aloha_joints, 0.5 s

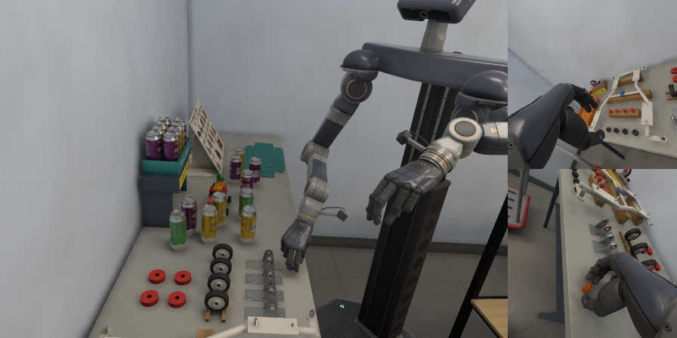R joints 45 21 -95 87 2 -53 32, 435 -12 845, 0 0 -100, 92 40 -1, 27, tips 15 26 124, 24 68 125, 6 68 125, -10 40 66, -22 39 60. L joints 80 99 -93 125 41 -48 70, 493 270 1192, 37 0 -93, -93 0 -37, 41, tips 15 -19 124, 24 -75 126, 7 -75 126, -10 -40 66, -21 -39 60. Torso joints 716. Base. Camera 1070 632 1568, -52 -75 -42, -84 54 6
[1.404, 1.724, -1.620, 2.190, 0.721, -0.835, 1.217, 0.43, 0.015, -0.019, 0.124, 0.024, -0.075, 0.126, 0.007, -0.075, 0.126, -0.010, -0.040, 0.066, -0.021, -0.039, 0.060, 0.791, 0.361, -1.656, 1.524, 0.039, -0.926, 0.551, 0.29, 0.015, 0.026, 0.124, 0.024, 0.068, 0.125, 0.006, 0.068, 0.125, -0.010, 0.040, 0.066, -0.022, 0.039, 0.060, 0.716, 0.000, 0.000, 0.000]

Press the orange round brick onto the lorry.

[1.404, 1.724, -1.621, 2.189, 0.720, -0.835, 1.217, 0.44, 0.015, -0.018, 0.124, 0.024, -0.075, 0.126, 0.006, -0.075, 0.126, -0.010, -0.040, 0.066, -0.021, -0.039, 0.059, 0.788, 0.354, -1.655, 1.501, 0.030, -0.905, 0.554, 0.20, 0.015, 0.030, 0.124, 0.024, 0.063, 0.125, 0.006, 0.063, 0.125, -0.010, 0.040, 0.066, -0.021, 0.039, 0.060, 0.716, 0.000, 0.000, 0.000]
